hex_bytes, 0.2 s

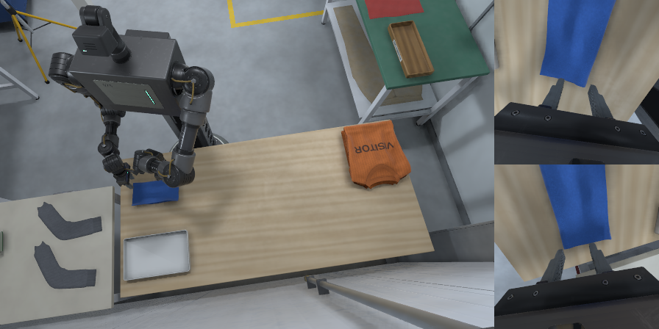R -693 1482 411, 2 98 -18, 13 -18 -97, 47. L -505 1482 437, 2 98 -19, -14 19 97, 47. Base. Camera 1590, -5 95 32, 100 5 0

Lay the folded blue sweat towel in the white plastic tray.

7FF7D07F57D480980292E7F98297F6800800800939800800800
